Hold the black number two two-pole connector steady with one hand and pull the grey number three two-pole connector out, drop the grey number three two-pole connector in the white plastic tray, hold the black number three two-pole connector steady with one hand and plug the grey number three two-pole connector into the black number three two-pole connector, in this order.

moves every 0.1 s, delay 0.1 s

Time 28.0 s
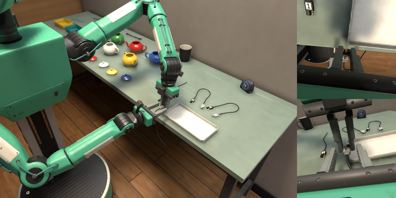C539 R518677450579510560560500420045e396684369 L520678453492599493561500421016e500580535

R492498495 L501493502
R481497487e486507487 L505485505
R473492481e480509482 L506478505
R471487479e478509481 L505473503501497499500
R471482479e480507482 L506467501502494499500
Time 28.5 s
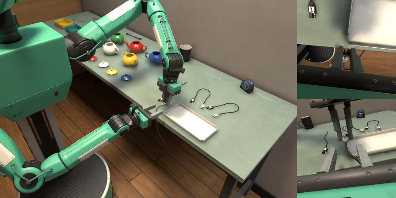C539 R510675444579510560560500420045e387688362 L522672454492599493561500421016e497575537

R472478480e481505482 L509456499502492499500e490477497
R478481485e487502486 L510449498502490498500e488474497
R489490493 L509446499502489498500e487475496
R497497499 L515451498502489499500e491478492
L524459497502488499500e498481485
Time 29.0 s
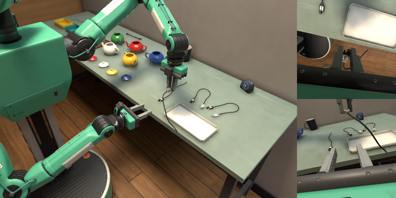C539 R500667436579510560560500420045e381690357 L528647454496600496574500433016e491562535

L534471494503488498500e506485479
L541485493503488498500e513491473
L538503494502490498500e516498474
L529518497501492498500e516504480
L515530501500495498500e514509488
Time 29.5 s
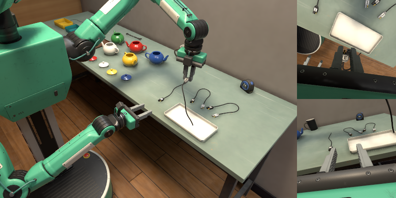C539 R500667436579510560560500420045e381690357 L547639450499600499586501450016e496558523

L501537504
L493541506
L490541506500500499500
L490541506e510513497
L491540505e510513495
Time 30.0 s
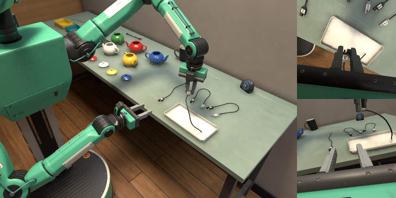C539 R500667437579510560560500420045e381690357 L547660453500600500588500452016e501565523

L491541505e511515495
L492540506e511516496
L492534506e509514496
L492525505e507511496
L493519503
